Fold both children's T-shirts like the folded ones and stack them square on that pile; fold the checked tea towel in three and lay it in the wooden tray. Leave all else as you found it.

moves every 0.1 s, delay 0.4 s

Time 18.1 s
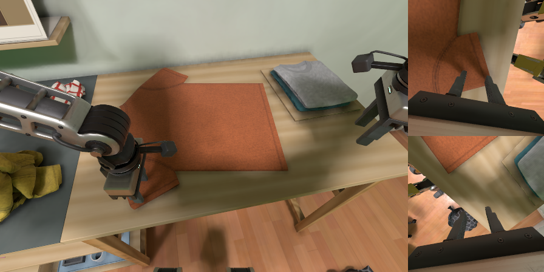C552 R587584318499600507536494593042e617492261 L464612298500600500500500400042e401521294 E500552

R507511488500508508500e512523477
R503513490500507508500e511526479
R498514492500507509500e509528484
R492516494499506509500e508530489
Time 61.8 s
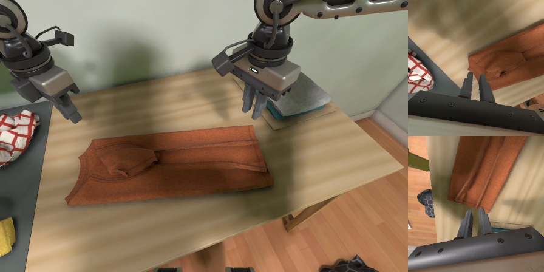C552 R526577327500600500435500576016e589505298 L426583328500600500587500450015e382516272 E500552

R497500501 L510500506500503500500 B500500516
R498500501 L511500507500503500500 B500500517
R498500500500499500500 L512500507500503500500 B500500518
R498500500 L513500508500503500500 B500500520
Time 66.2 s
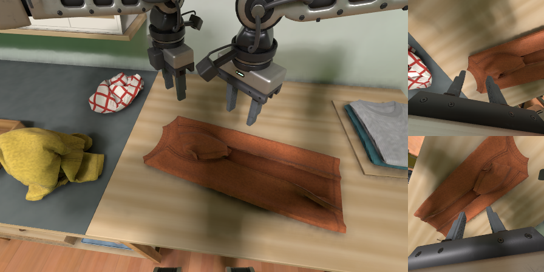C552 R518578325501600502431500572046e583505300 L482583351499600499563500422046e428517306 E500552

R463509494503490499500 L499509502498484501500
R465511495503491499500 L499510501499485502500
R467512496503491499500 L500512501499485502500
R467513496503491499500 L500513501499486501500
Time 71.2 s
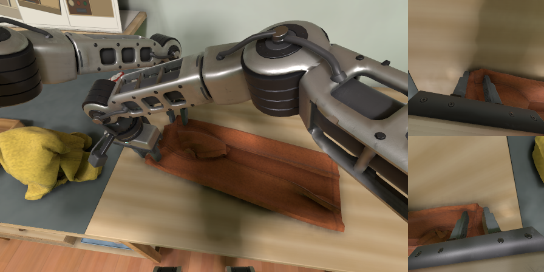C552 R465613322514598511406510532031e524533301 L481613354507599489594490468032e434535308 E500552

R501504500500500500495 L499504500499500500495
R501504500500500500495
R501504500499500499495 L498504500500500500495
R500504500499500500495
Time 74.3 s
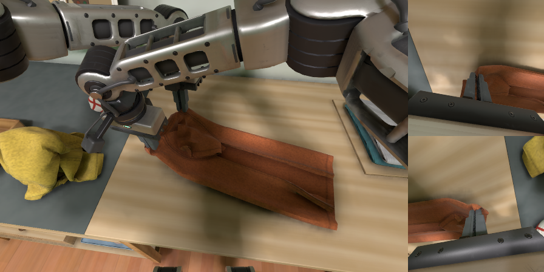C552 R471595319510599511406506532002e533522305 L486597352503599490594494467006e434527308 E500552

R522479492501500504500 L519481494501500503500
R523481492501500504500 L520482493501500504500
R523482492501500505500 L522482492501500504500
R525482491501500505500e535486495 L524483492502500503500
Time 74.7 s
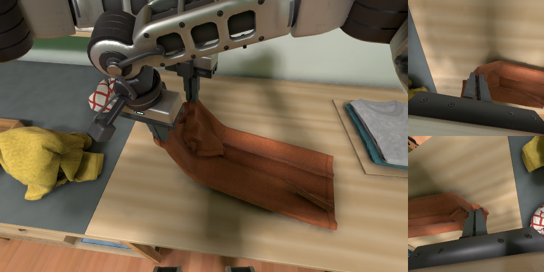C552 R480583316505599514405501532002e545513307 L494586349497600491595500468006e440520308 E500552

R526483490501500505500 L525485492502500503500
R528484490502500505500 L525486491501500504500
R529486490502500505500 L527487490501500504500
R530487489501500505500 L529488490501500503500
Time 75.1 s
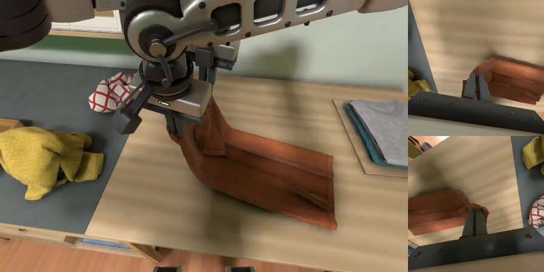C552 R490575313498599516405493532002e560507306 L503578346492599493595505468005e448516308 E500552

R530489489501500505500 L528489490501500503500
R526492491501500504500 L524492491501500503500
R520495493501500503500 L519495493501500502500
R511498496 L510498497
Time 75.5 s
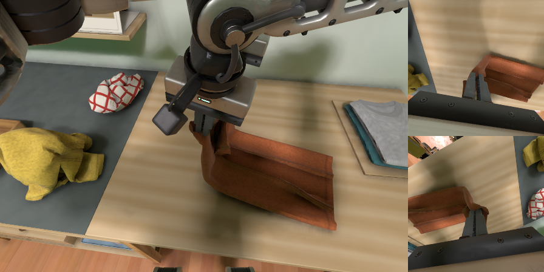C552 R502569308490598518406485532002e576503302 L514572342487599495594511468005e459513306 E500552

hold
hold
hold
hold
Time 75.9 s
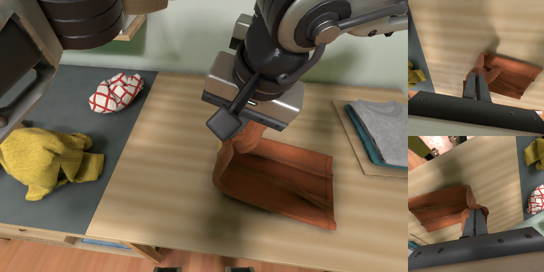C552 R512566305485597520407479531002e591504296 L524569338484599496594514468005e471512302 E500552

hold
L500500500
hold
hold
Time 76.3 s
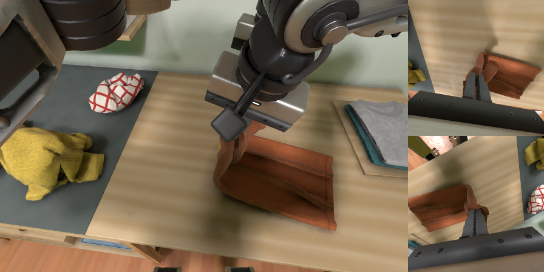C552 R512566304485597520407479531002e592504295 L524569338484599496594514468005e472512302 E500552

hold
hold
hold
hold
hold
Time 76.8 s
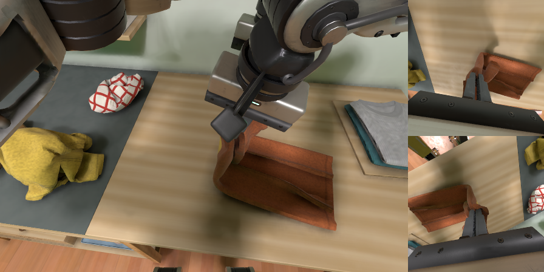C552 R512566304485597520407479531002e592504296 L524569338484599496594514468005e472512302 E500552

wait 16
R499500500 L499500500 B500500499
L498500500 B500500497
R499500500 L498500501 B500500495
R498500500500499500500 L498500501500499501500 B500500493
R497500500 L496500501 B500500492
R496500500500499500500 L495500501500499500500 B500500490
R495500501500498500500 L493500501500498500500 B500500488
R495500501 L492500501500498500500 B500500486
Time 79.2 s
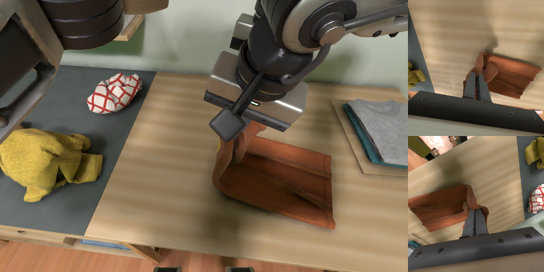C552 R512566305485597520407479531002e592504296 L523569339484599496594514468005e471512302 E500552

R494499501500498501500 L491499502500498500500 B500500485
R492499501500497501500 L489499502500497500500 B500500484
R491500501500497500500 L488500501500497500500 B500500482
R491500500500497500500 L487500502500497500500 B500500480
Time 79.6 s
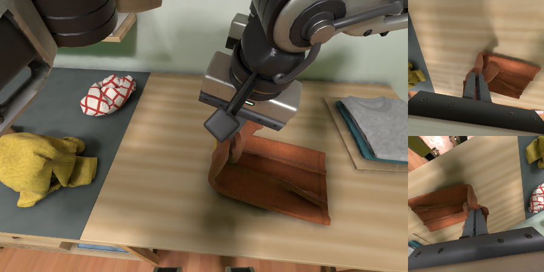C552 R510566305485597519406480529002e590504297 L521569339483598496594515471005e469512303 E500552

R490500500500497500500 L486500502500497500500 B500500479
R489500501500496500500e490495503 L485500502500497500500 B500500479
R488500501500496500500e489495503 L483500502500496500500 B500500478
R488500500500496500500e489499504 L482500501500495500500 B500500477
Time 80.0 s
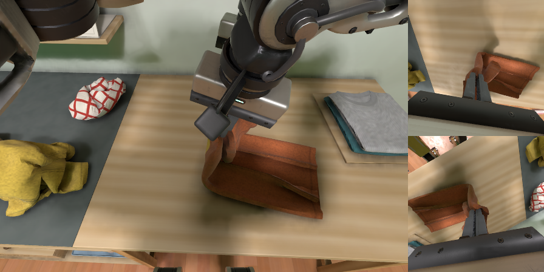C552 R507566305484597519406479525002e587504299 L516569340484599495596514475005e464511304 E500552

R488500499500496500500 L482500501500496500500 B500500477
R487500500500495500500 L482500501500496500500 B500500476
R486500500500495500500 L481500500500495501500 B500500476
R487500499500495501500 L481500500500495501500 B500500475
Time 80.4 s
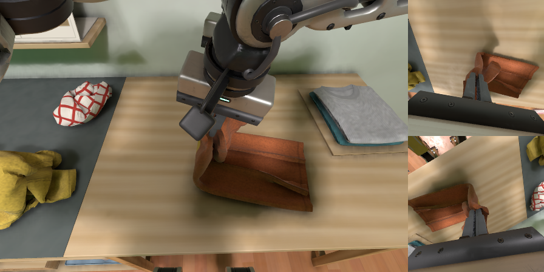C552 R502566305483597518404479520002e583503300 L509569341484599494597514480005e457510305 E500552

R487500499500495501500 L480500500500495500500 B500500475
R486500499500496500500 L480500500500496500500e480494498 B500500476
R485500498500496500500 L480500499500496500500 B500500476
R486500498500495500500 L480499499500495500500 B500500477
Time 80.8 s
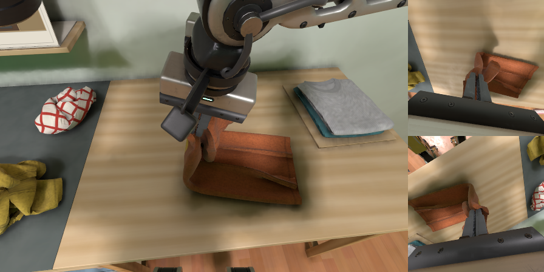C552 R496566305482597516403479513002e578503302 L501569341484599493598515487005e449509306 E500552

R487500498500495500500 L481500498500495500500 B500500477
R487500498500495500500 L481500498500495500500 B500500478
R487500498500496500500 L481500498500496500500 B500500478
R487500498500496500500 L482499498499496500500 B500500480
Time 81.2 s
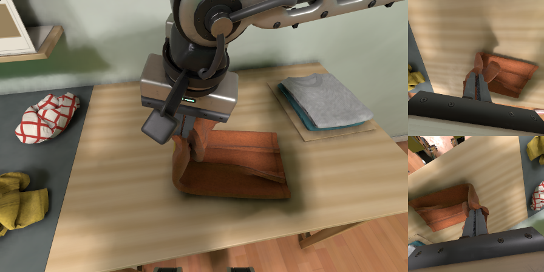C552 R490566304480597515402479506002e572504304 L493569340485599492599515493005e441507305 E500552

R488500498500496500500 L483500498499496500500 B500500481
R489500497500496501500 L483500497500496500500 B500500482
R489500497500496501500 L484500497500496501500 B500500483
R490500498500496500500 L486500497500496501500 B500500485
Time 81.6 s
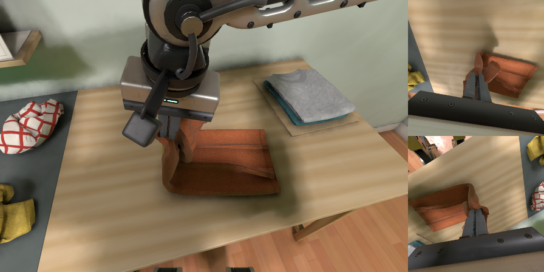C552 R485566304480597514402479500002e568504304 L485569340486599492599514500005e434506305 E500552

R491500498500496500500 L487500497500497500500 B500500486
R491500497500497500500 L487500497500497500500 B500500488
R492499498500498500500 L488500498500497500500 B500500490
R493499498500498500500 L490500498500498500500 B500500492
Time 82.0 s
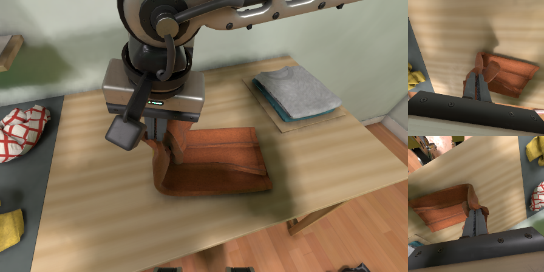C552 R480566303478597512402479494002e563505306 L477569338486598490599515506005e427506303 E500552

R494500498500498500500 L492500498500498500500 B500500493
R495500498500498500500 L494500498 B500500495
R497500499 L495500499500499500500 B500500497
R497500499500499500500 L495500499500499500500
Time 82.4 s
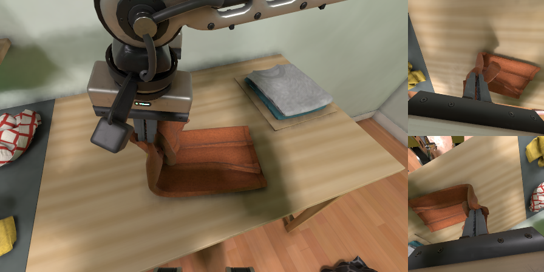C552 R476566302478597511403479490002e559505306 L472569337487599489598515511005e422506301 E500552

R497500499500499500500 L496500499500499500500
hold
L499499500
R500500500
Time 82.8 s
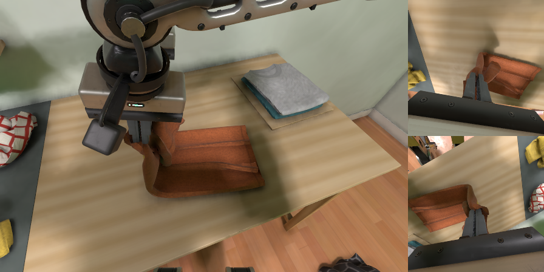C552 R474566301478597511403479487002e558505306 L469569336487599489598515513005e419506300 E500552

hold
hold
hold
hold
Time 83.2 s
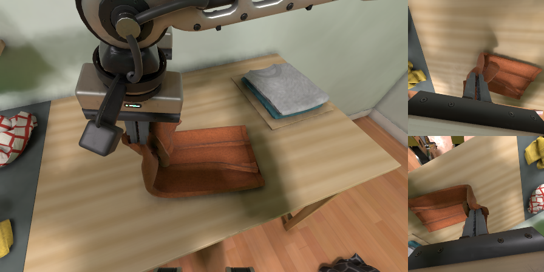C552 R474566301478597511403479486002e557505306 L468569336487599489598515514005e418506300 E500552

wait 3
R508500500501500502500 L507500500501500501500
R516501501502501503500 L515501501502500502500
R525502502502501505500 L523502502502501504500
R530503502503501506500 L526503502503501505500
R532505502503501506500 L528504502503500505500
R531507501503501506500 L528505502503500504500
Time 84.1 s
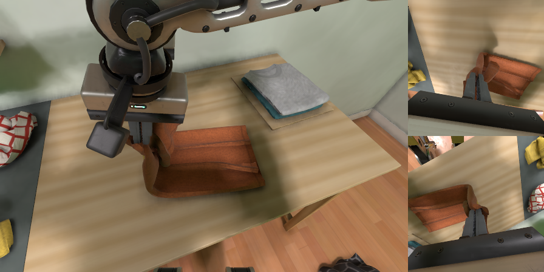C552 R475566301477597511403479486002e559505306 L470569336487599490598515514005e419505300 E500552

R530509502503501505500 L527507502503501503500
R529509502502501504500 L526509502502501503500
R528512502 L526511502
R528516502 L526514502501500500500
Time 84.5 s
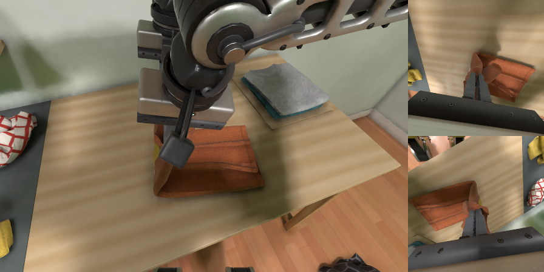C552 R488567302468593516405470487002e574507304 L482571337479598494597521514005e430505304 E500552

R527519502e528509486 L525517502
R526520502e524511486 L524519502
R521518502e521511488 L520517502
R515514501 L514513501
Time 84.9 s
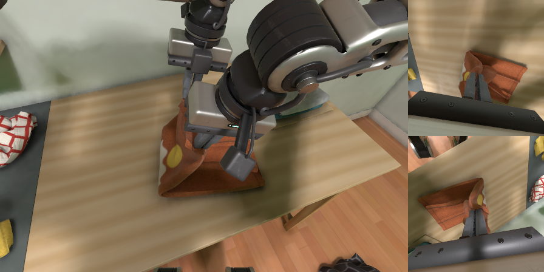C552 R501572303464591519407466487002e590513299 L493575338476597496596524513005e443507306 E500552

R508508500 L507508500
hold
hold
hold
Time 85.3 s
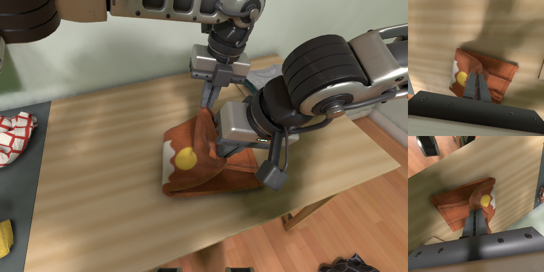C552 R511580303464591519407466487002e601518293 L502582339476597497596524514005e453513307 E500552

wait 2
R504504502500500502500 L504503502
R510509503499499503500 L508508503501500499500
R515514503498499505500 L513514503503501497500
R517518503498500506500 L515517504504501496500
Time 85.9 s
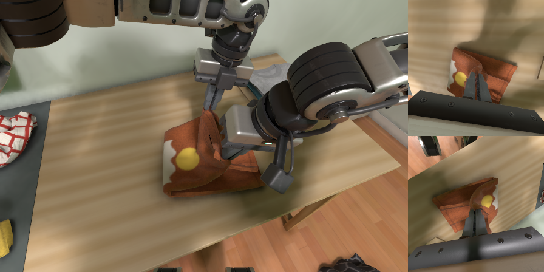C552 R512582303464591519407466487002e603519292 L503584339477597497596524514005e455514307 E500552

R517520503498500506500 L516519504504501496500
R516521504498499506500 L516520504503500496500
R516521504499499505500 L515520504503500497500
R515522503499500503500 L514520504502501498500
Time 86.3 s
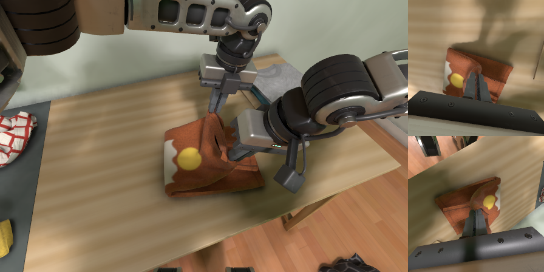C552 R516586304459590517409461487002e608522288 L507588340479598500597521514005e457516307 E500552

R514523502 L514521504
R513523502 L513521504501500499500
R511520502 L511518503
R507515501 L507513502
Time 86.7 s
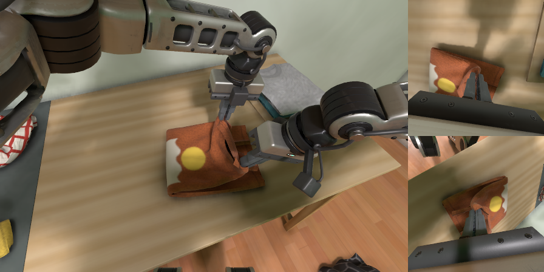C552 R524595306452586515412453487002e616529279 L514596342484599504598515514005e461522307 E500552

R504509501 L504507501
hold
hold
hold
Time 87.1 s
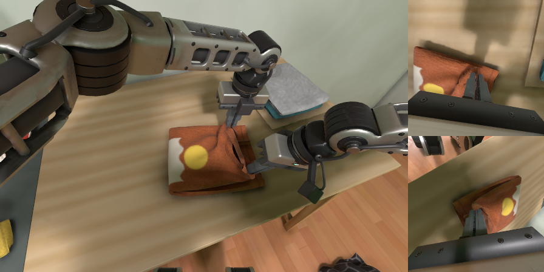C552 R528604307452586514413453488002e619532275 L519604343485599505598514514005e468529305 E500552

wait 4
R500506499500499495500e494499509 L501506501500500496500
R500511498501499490500e488499517 L502511501501500493500
R499509499501500492500 L500509500501500494500
hold
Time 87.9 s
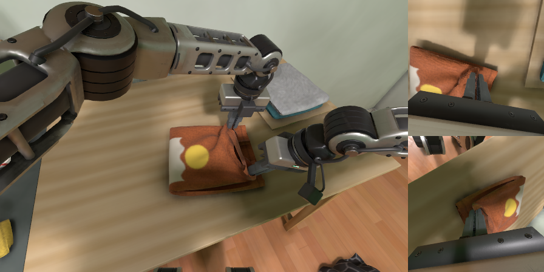C552 R529606307452586515413453488002e619533275 L520606343485599505598514514005e469530305 E500552

L501500500
hold
hold
hold
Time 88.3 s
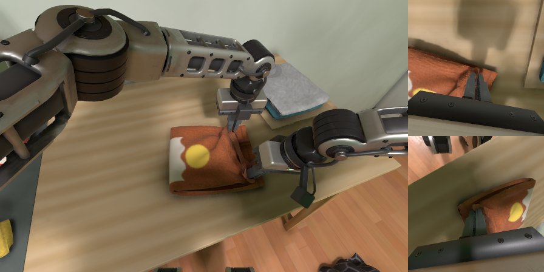C552 R529609307460590515409462487002e616533279 L520609343492600506599507514005e466531306 E500552

hold
R500500500500500500512 L500500500500500500510
hold
hold
hold
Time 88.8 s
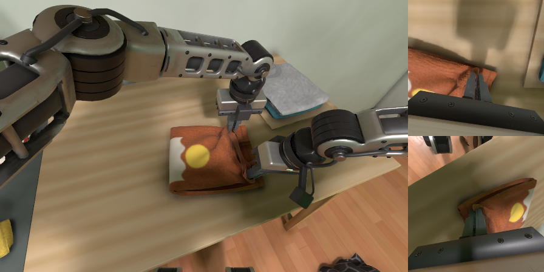C552 R529609307460590515408462487002e616533279 L520609344492600506599507514005e466531306 E500552

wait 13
R505501501501500496500 L505501501500500497500
R511502501501500492500 L511502502501500493500
R517502502502500489500 L518502503502500489500
R522501503502500486500 L523501503502500486500
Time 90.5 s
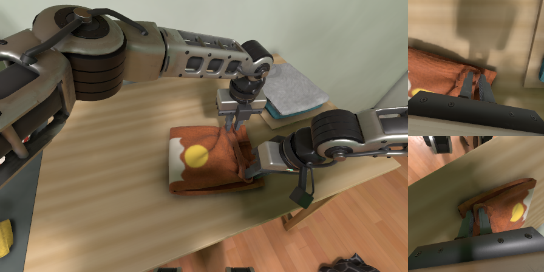C552 R529609307460590515408462487014e616533279 L520609344492600506599507514015e466531306 E500552

R525500504502500485500 L525500503502500485500
R524497504501500485500 L522497503502500487500
R518491502500500488500 L514491502501500493500
R512483501498500492500 L504484501
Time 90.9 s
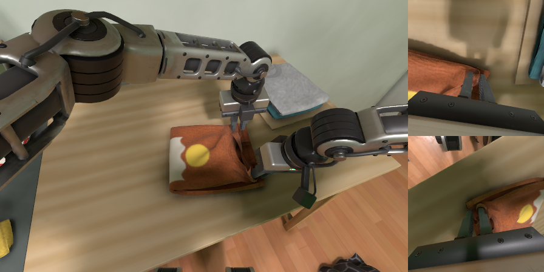C552 R534609307472594517404474486014e615532280 L526609344504600508599495514015e465532306 E500552

R508477501497500493500 L499477501500500501500
R506473501497500494500 L498474501499500502500
R505474502497501496500 L497475501499500503500
R506478502496503497500e500485499 L496478501499500503500
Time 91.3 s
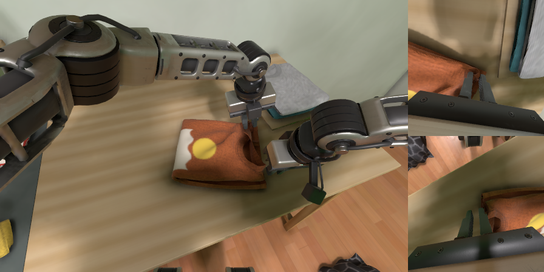C552 R543607308490598518401493486014e614529281 L533607345518598510597480514015e463533306 E500552

R506480504496504499500 L494481502498500503500
R506481504497504500500 L490481503498500504500
R507482505497505500500 L488481503498500504500
R507482505497505500500 L486482504498500503500
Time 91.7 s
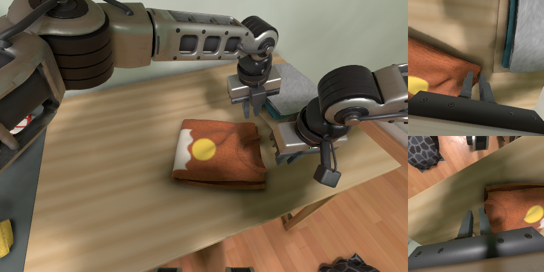C552 R546596309498599514401499487014e614523282 L532596346515598509598484514015e463527307 E500552

R507482505497505499500 L483483505498500503500
R508484505497505499500 L480484505498500504500
R508484506497505500500 L479484506498500504500
R508485506497505500500 L477484507498501503500
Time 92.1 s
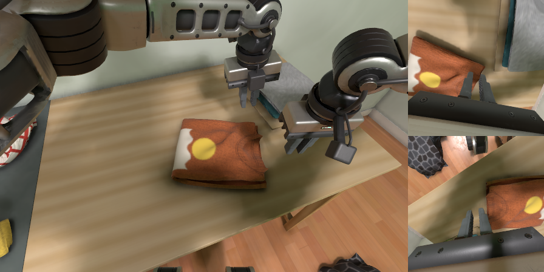C552 R549587311499600509400499494014e615518280 L528587347510599506598489514015e462523307 E500552

R508486506497505500500 L475486506498501503500
R508487507498505500500 L474487507498500504500
R508490506498504500500 L478489506498500503500
R506493504498503500500 L483492504498500502500e493492500
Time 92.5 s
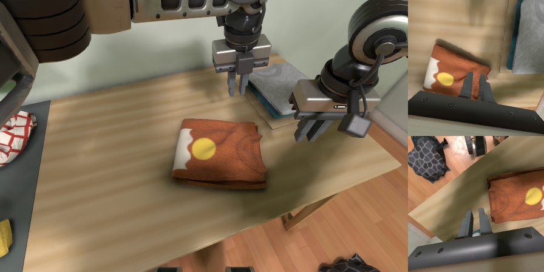C552 R552580313500600504400500501014e616516278 L520580349505600503599494514015e458518307 E500552

R503496502 L490496502
L496499501500500501500
L500501500
hold
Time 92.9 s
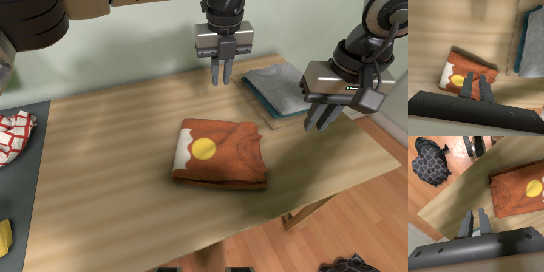C552 R556575316500600501400500508014e616515277 L510575352501600500599499514015e453516307 E500552

hold
B493500500
B481500500
R500499499 B467500500
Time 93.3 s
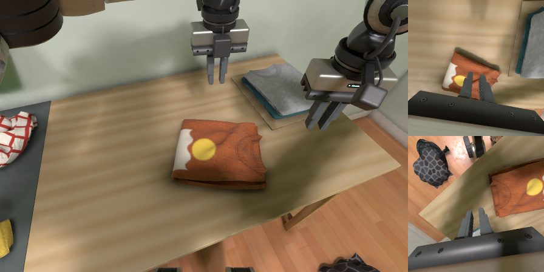C552 R556575316500600500400500509014e616514277 L508575352500600500599500514015e452514307 E500552

B455500500
B445500500
B440500500
B437500500
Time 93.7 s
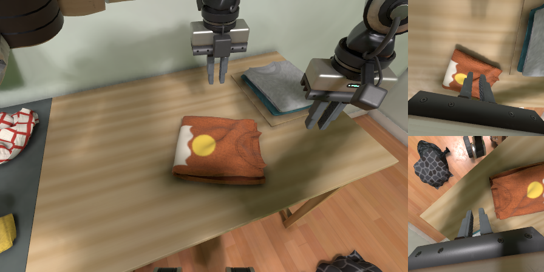C552 R556575316500600500400500509014e616514278 L508575352500600499599500514015e452514308 E500552

B438500500
B441500499
B448500499
B458500500
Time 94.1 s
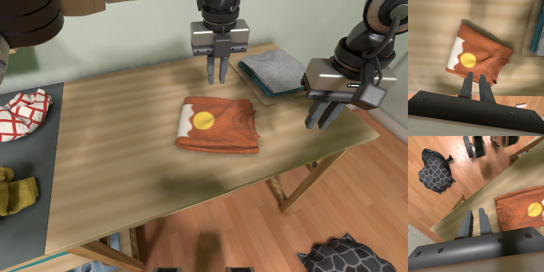C552 R556575316500600500400500509014e616514280 L508575352500600500599500514015e452514311 E500552

B470500500
B484500500
B495500498
B501500489
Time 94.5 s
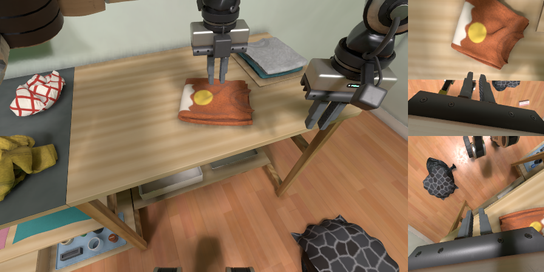C552 R556575316500600500400500509014e616514280 L508575352500600500599500514015e452514310 E500552

B501500476
R501500499 B500500463
L502500499 B500500451
R501500499 B500500441
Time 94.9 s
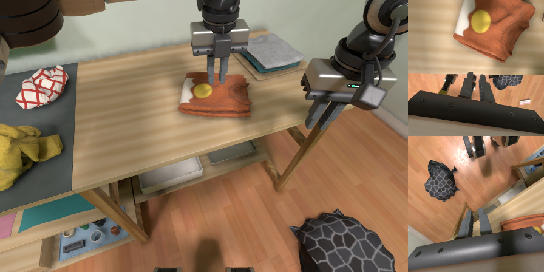C552 R556575316500600500400500509014e616514277 L508575352500600500599500514015e452514307 E500552

R501500500 L501500500 B499500434
B499500428
B500500424
B500500424
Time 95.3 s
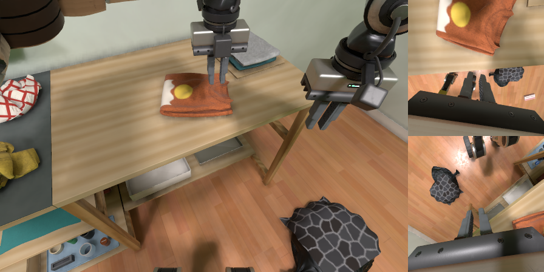C552 R556575316500600500400500509014e615514279 L508575352500600500599500514015e451514306 E500552

B500500426
L500500500 B500500430
B500500436
B500500445
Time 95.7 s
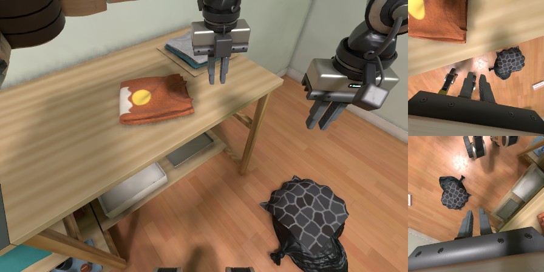C552 R556575316500600500400500509014e615514280 L508575352500600499599500514015e450514306 E500552

B500500456
L499500500 B500500468
B500500481
R499500501 L499500500 B502500493
